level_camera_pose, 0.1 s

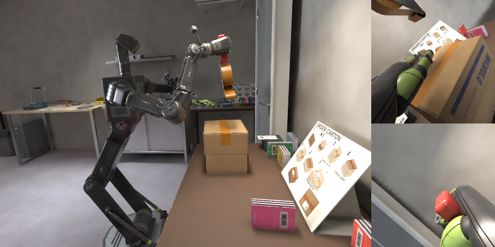R 217 -123 1183, 46 -7 88, 86 -19 -47, 61, tips 15 -36 106, 20 40 65, 5 39 64, -9 35 62, -21 42 66. L 78 267 1325, 22 92 -32, -59 39 71, 30, tips 55 -104 74, 27 -144 97, 4 -153 102, -18 -145 98, -40 -124 83. Base. Camera 528, -2 23 97, 100 7 0
R554469546546493588586481453061t500500500i500500500m500500500r500500500l500500500 L519567581522592468441539571030t500500500i500500500m500500500r500500500l500500500 B500500500

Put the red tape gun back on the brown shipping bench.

R552473549543502590586469460063i500502495m500503495r500502493l502501499 L521562587517592465437537568029i500501501
